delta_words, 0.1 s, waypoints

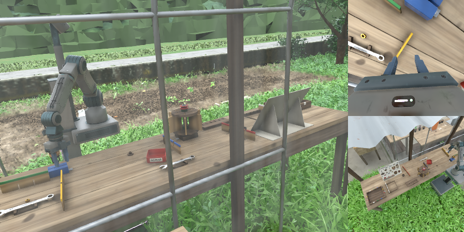R -603 534 1135, 0 100 1, 47 -1 88, 48. Base. Camera 1464, -3 29 96, 100 9 0

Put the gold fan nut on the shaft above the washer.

R left 76 down 20 near 63 cw 19 B500500500
